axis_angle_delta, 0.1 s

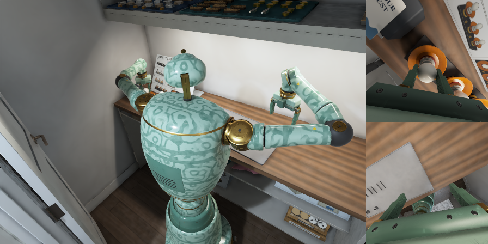R 370 -335 1087, -2 0 -100, -39 -92 1, 110. L 461 642 947, -1 0 -100, 60 -80 -1, 43. Base. Camera -541 -443 1772, 62 48 -63, 54 -83 -10

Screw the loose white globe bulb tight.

right position: 0.0 0.0 0.0
left position: 0.0 0.0 0.1; rotation: -0.02 -0.04 -1.00 26.5; gripper: 3.7
base: 0.0 0.0 0.0
